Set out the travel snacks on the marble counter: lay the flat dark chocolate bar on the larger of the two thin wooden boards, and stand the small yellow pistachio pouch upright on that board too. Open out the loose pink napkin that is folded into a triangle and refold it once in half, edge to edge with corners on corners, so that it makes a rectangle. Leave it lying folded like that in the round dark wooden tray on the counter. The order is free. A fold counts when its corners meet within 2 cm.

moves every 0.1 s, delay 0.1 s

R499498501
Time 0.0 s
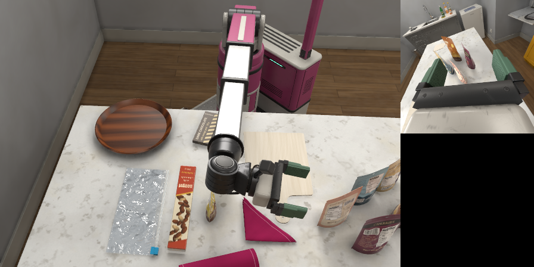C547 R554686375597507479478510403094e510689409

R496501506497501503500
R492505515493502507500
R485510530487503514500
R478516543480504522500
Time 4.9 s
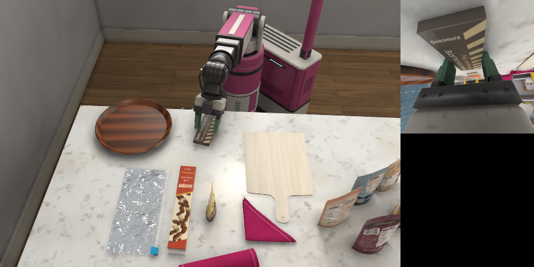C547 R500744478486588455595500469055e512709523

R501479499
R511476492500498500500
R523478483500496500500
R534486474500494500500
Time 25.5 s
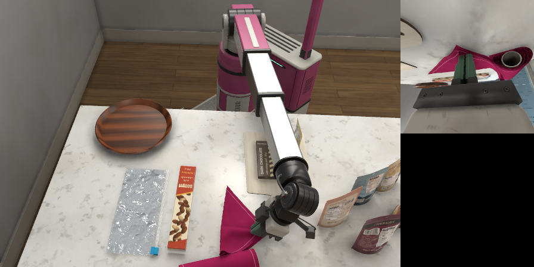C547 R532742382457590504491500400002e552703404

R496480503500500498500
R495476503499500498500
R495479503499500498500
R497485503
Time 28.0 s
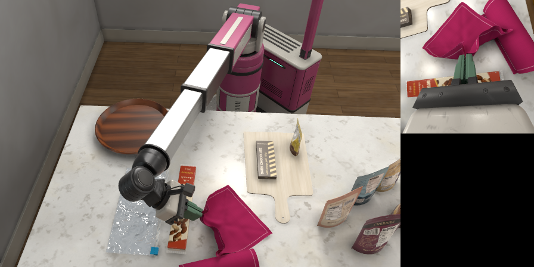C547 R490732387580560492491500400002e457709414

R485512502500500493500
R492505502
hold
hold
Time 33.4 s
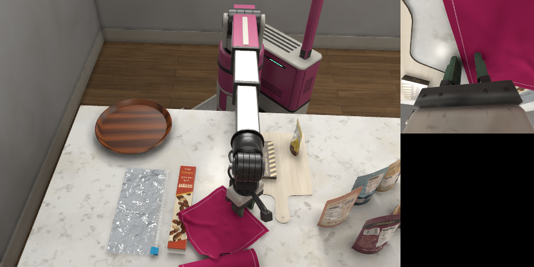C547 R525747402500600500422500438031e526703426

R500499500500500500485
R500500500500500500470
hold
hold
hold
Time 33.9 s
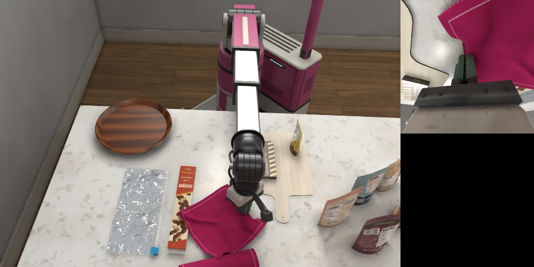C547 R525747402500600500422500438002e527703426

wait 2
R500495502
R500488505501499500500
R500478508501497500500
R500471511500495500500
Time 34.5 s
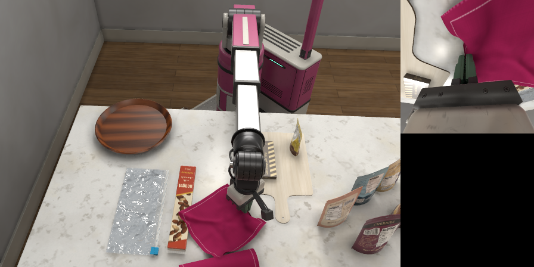C547 R525744403500600500423500437002e527699427

R498469515498492501500
R495472519496488503500
R492475524494484505500
R488479527493481506500
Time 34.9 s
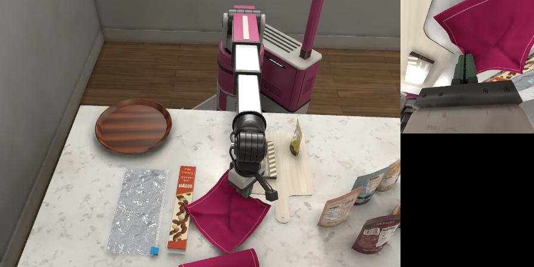C547 R524731411496600495435493424002e527689438

R484482528493479505500
R480486528493477503500
R476489528494475503500
R472491528494474503500
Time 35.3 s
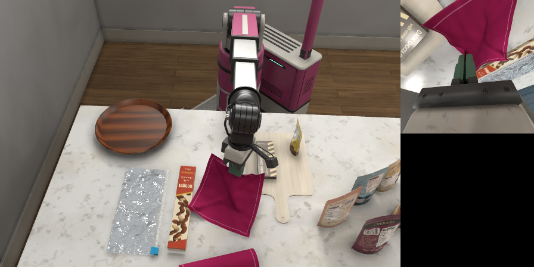C547 R516725423494598483465482408002e521684455

R469494527495474501500
R467495527497473500500
R465495526498473500500
R463496526498474500500
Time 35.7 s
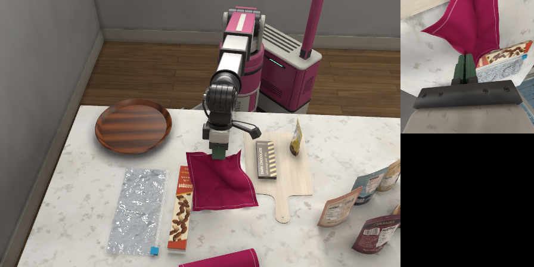C547 R502723435501597476504476403002e506684470

R461497526499476500500
R460498527500477500500
R459498526500478500500
R458499526500478500500
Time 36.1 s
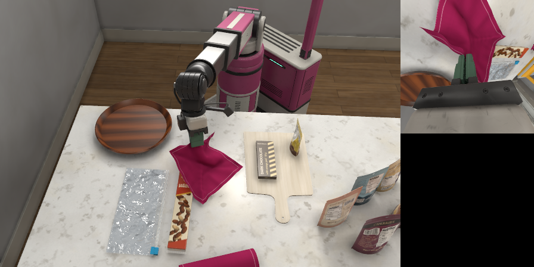C547 R485722447510597477537475411002e488683480

R458499526500480500500
R459498526500482501500
R459497527500485501500
R458497527500488501500
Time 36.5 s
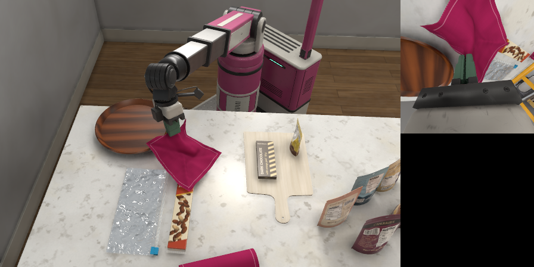C547 R468722458516597480560475424002e470683489

R458497527500489501500
R460498528499489501500
R462499528498492501500
R463499528498496502500
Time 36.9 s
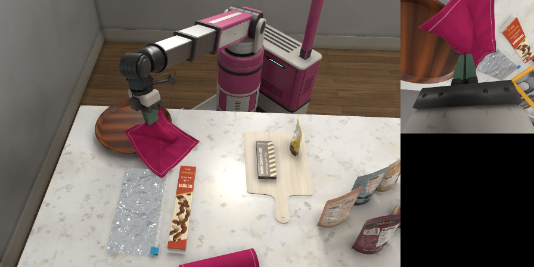C547 R453721469517597481570474434002e454683500

R464500529497498504500
R465501529496499504500
R467503529496500504500
R468504528497500503500
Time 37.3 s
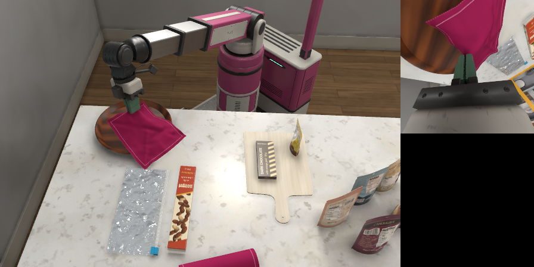C547 R436722483513596476573474437002e443684513

R469505527
R469507526
R471510524501499500500
R475513522502499501500
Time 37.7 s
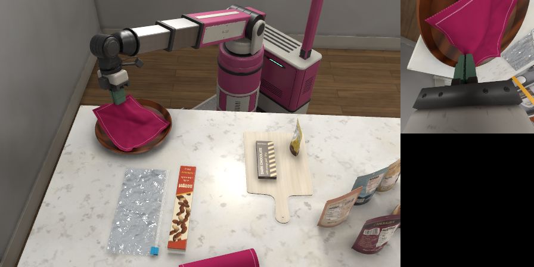C547 R424725493512596474574474438002e432687524

R482519516505499504500
R488524510508500507500
R494522504509500508500
R498516501508500507500
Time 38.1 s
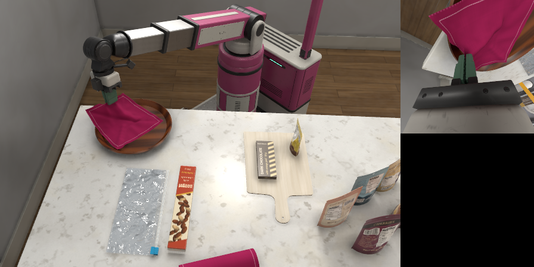C547 R417735499504599484576487436002e431694524

R500507500
hold
hold
R500499500500499500500
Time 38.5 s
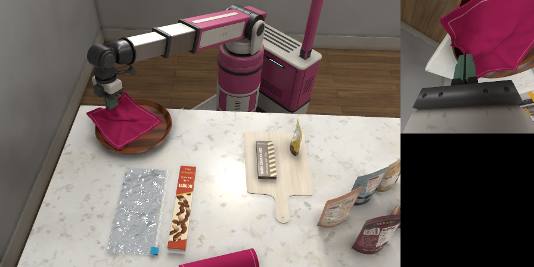C547 R417737499501599488576491436002e432696523

hold
R502496499501501501500
R505492496501503503500
R511486490501505505500
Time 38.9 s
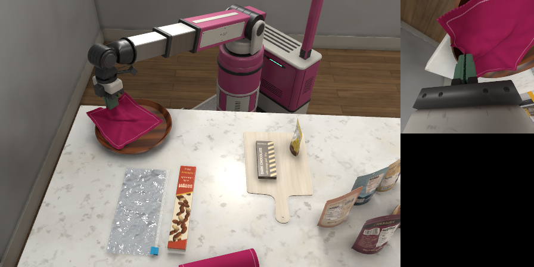C547 R419735498498599489575494434002e434695522

R517479485502507507500
R522479481502506507500
R523485478502503506500
R522493477505501507500
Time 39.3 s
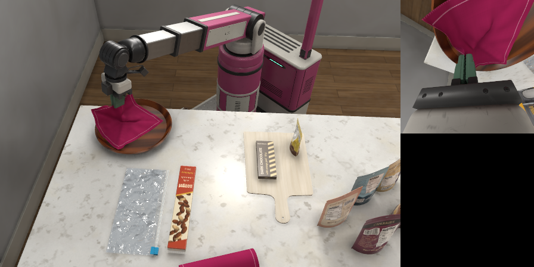C547 R427728491489599492570503429002e446688513

R521502479509500510500
R519509481511500512500
R517513483511500512500
R515515485511500510500
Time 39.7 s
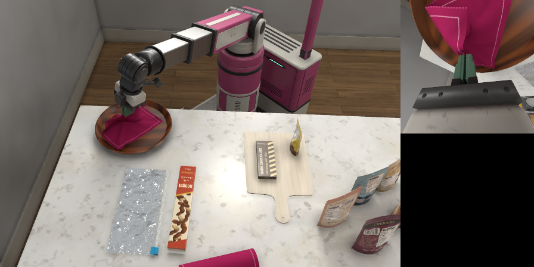C547 R437732481471595509567527431002e460692499

R513516487509500508500
R510517489507500506500
R509518492506500504500
R506515494505500503500
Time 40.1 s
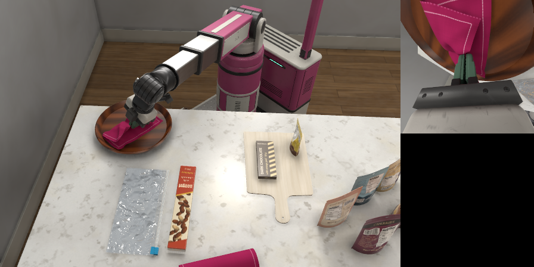C547 R441740477463591519564540435002e469701489

R504511495503500502500
R502506497
R501501500501500501500
hold
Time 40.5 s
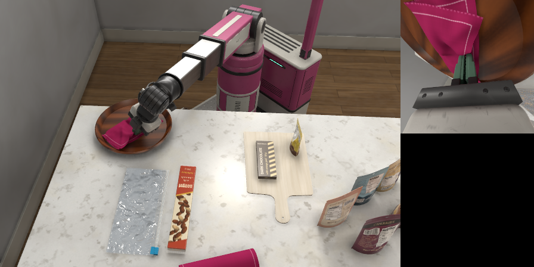C547 R442742475461590522564543436002e471704487

R499499500500500500500
R499499500
R499499502
R500500505
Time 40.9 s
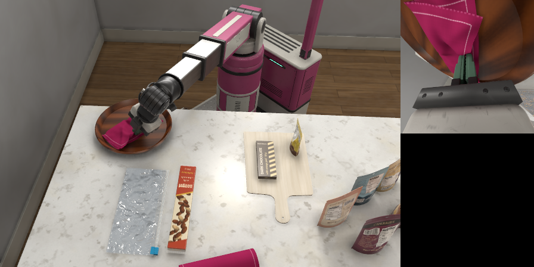C547 R442742476461590521564543436002e471704487

R500500505500500500518
hold
hold
hold
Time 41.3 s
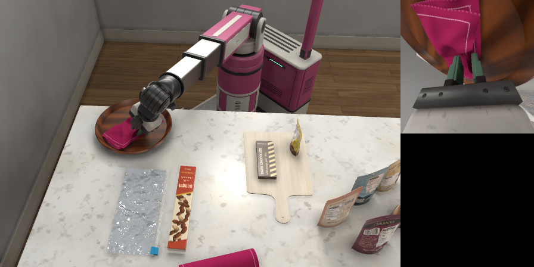C547 R442742477461590521564543436020e471705488

R500496499499500500503
R502491497497500501500
R505482494495500503507
R510474490492500505500
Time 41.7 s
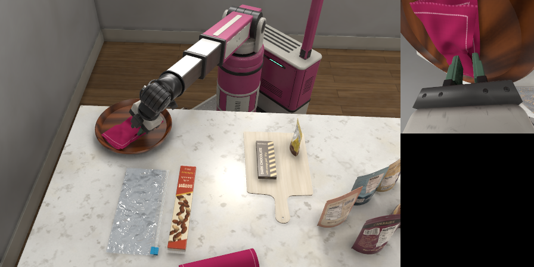C547 R444737475459590516562541433030e473701488

R520469488488498501509
R535468489484492495500
R545469490481488491509
R551470490480487489500
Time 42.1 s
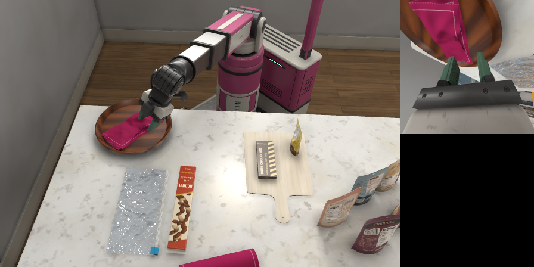C547 R457725470463593494571523433048e484688495

R552469489480487489509
R552468490479487490500
R545472491482488492503
R533480494487491494500
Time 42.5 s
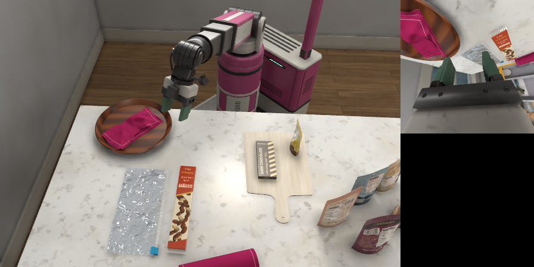C547 R481711465481589459584493446060e496679506

R519488496492494496500
R508494499
hold
R499500500499500499500
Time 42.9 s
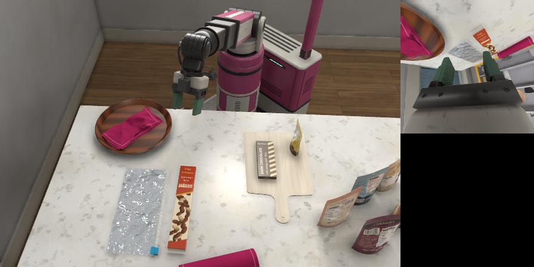C547 R484709464485588454586489450060e498677508

R499500500
hold
hold
hold
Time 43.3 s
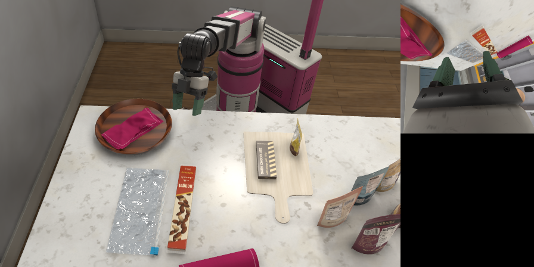C547 R484710464485587454586488450060e498678508

hold
hold
hold
hold
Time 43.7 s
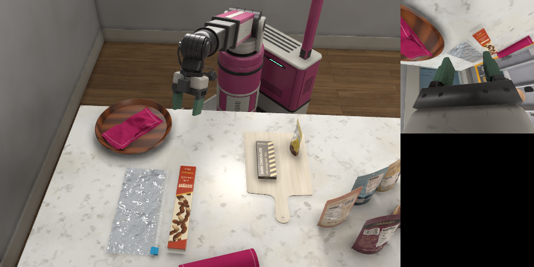C547 R484710464485587454586488450060e498678508

hold
hold
hold
hold
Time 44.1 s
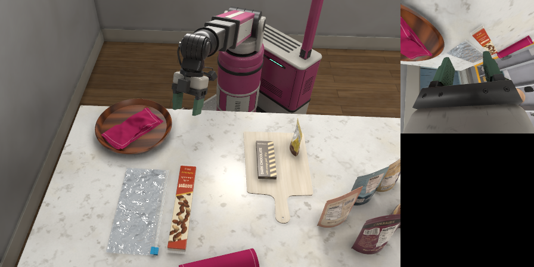C547 R484710464485587454586488450060e498678508

done
